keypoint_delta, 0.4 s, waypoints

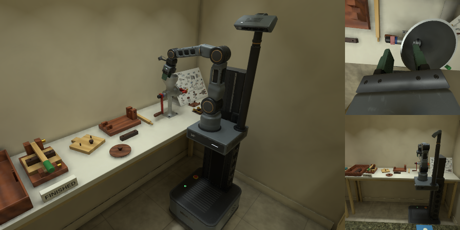R -40 410 1458, -29 92 26, 48 -9 87, 48. Base. Camera 745, 1 44 90, 100 -2 0

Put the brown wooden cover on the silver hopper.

R473472455501500496499501498 B500500500
